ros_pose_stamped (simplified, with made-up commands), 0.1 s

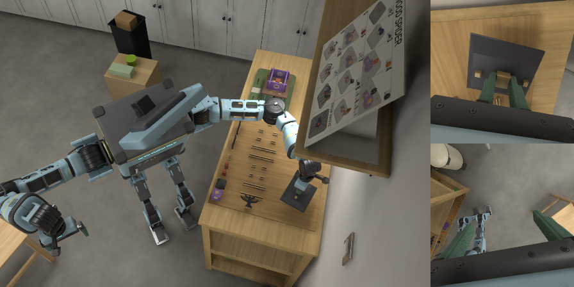R 357 -431 386, 1 1 -100, 0 -100 -1, 110. L 524 510 157, 1 0 -100, 46 -89 0, 23. Base. Camera 989 -181 1634, -49 27 -83, 49 87 -1
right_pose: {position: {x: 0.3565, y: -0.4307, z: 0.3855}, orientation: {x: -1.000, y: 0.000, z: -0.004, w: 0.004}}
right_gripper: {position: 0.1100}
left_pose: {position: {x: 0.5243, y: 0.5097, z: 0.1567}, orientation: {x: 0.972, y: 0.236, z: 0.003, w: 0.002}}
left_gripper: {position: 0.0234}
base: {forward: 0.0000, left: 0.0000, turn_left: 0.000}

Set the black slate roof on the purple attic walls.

right_pose: {position: {x: 0.3564, y: -0.4307, z: 0.3855}, orientation: {x: -1.000, y: 0.000, z: -0.004, w: 0.004}}
left_pose: {position: {x: 0.5232, y: 0.4988, z: 0.1905}, orientation: {x: 0.988, y: 0.157, z: 0.003, w: 0.002}}
left_gripper: {position: 0.0003}
base: {forward: -0.0001, left: 0.0001, turn_left: 0.000}
